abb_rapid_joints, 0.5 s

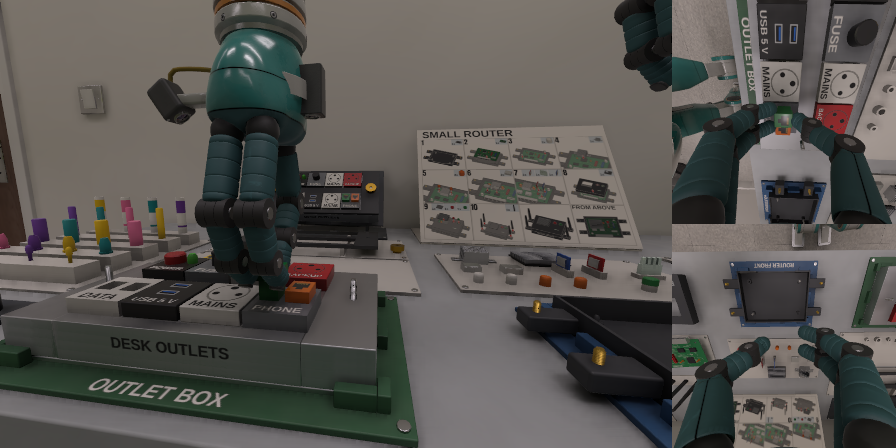R joints 127 85 -65 117 118 -104 -24, 414 -231 216, 0 0 -100, 0 100 0, 30, tips 0 -24 146, 12 23 147, -12 23 147. L joints 149 59 -109 127 -67 64 82, 376 80 74, -3 -1 -100, 100 -7 -3, 15, tips 0 16 145, 12 -16 146, -12 -16 146. Torso joints 358. Base. Camera 184 10 132, 98 11 -16, 11 -99 0
T_ROB_R: MoveAbsJ [127.4,85.2,-64.5,117.1,117.8,-104.5,-23.9], vmax, fine, tool0;
T_ROB_R: g_MoveTo 30.4;
T_ROB_R: Set_thumb [0.0,-24.1,145.6];
T_ROB_R: Set_index [11.5,23.5,146.7];
T_ROB_R: Set_middle [-11.5,23.5,146.7];
T_ROB_L: MoveAbsJ [149.2,59.0,-108.6,126.9,-67.0,63.6,82.3], vmax, fine, tool0;
T_ROB_L: g_MoveTo 14.9;
T_ROB_L: Set_thumb [0.0,16.1,144.9];
T_ROB_L: Set_index [11.5,-15.8,146.1];
T_ROB_L: Set_middle [-11.5,-16.1,146.2];
Set_torso [357.6];
Set_base [0.0,0.0,0.0];

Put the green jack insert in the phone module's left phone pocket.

T_ROB_R: g_MoveTo 30.8;
T_ROB_R: Set_thumb [0.0,-24.3,145.6];
T_ROB_R: Set_index [11.5,23.0,147.0];
T_ROB_R: Set_middle [-11.5,23.0,147.0];
T_ROB_L: MoveAbsJ [148.6,58.8,-108.8,127.0,-67.8,63.0,82.6], vmax, fine, tool0;
T_ROB_L: g_MoveTo 20.9;
T_ROB_L: Set_thumb [0.0,18.4,145.0];
T_ROB_L: Set_index [11.5,-19.5,146.3];
T_ROB_L: Set_middle [-11.5,-19.8,146.2];
Set_base [-0.1,0.0,0.0];
